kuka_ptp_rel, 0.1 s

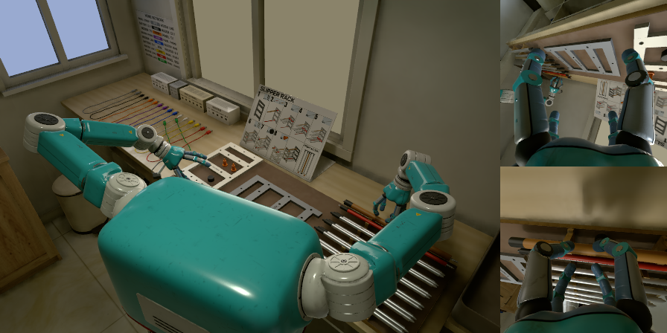R joints 79 42 -83 46 -69 82 -14, 584 -290 86, -14 20 -97, -87 -50 2, 40, tips 0 -27 123, 27 0 123, 0 27 123, -27 0 123. L joints 72 106 -90 123 -33 34 90, 385 326 190, 30 -69 -66, 1 70 -72, 126, tips 0 72 123, 73 0 123, 0 -72 123, -73 0 123. Torso joints 443. Base. Camera -363 -321 946, 69 40 -61, 48 -88 -3

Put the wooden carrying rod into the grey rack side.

R: PTP_REL {A1 0.14, A2 -0.19, A3 0.04, A4 -0.22, A5 -1.70, A6 1.46, A7 0.61}
R: GRIP(40.6)
L: PTP_REL {A1 -0.04, A2 -0.03, A3 -0.03, A4 0.04, A5 -0.04, A6 -0.09, A7 0.00}
